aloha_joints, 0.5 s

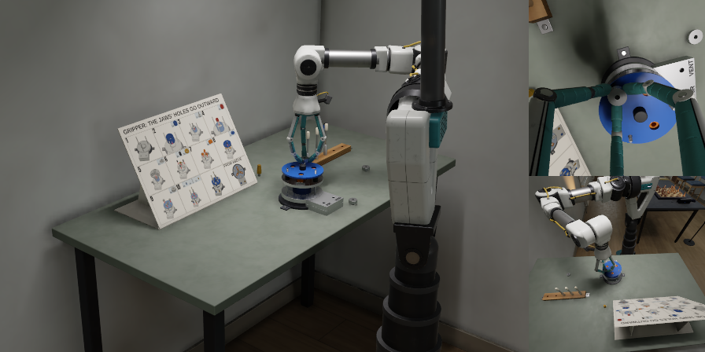R joints 62 88 -58 108 -91 91 85, 409 -441 116, 0 0 -100, -41 91 0, 18, tips 0 -14 199, 13 8 199, -15 8 199. Torso joints 305. Base. Camera -204 1749 1043, 29 -87 -40, -95 -32 1
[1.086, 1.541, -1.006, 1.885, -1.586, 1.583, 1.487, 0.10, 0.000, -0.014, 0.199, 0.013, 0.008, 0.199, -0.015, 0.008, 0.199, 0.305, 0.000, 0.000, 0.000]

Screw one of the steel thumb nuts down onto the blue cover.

[1.051, 1.547, -0.975, 1.893, -1.585, 1.577, 2.704, 0.02, -0.001, -0.004, 0.196, -0.008, 0.002, 0.192, 0.005, -0.002, 0.191, 0.305, 0.000, 0.000, 0.000]
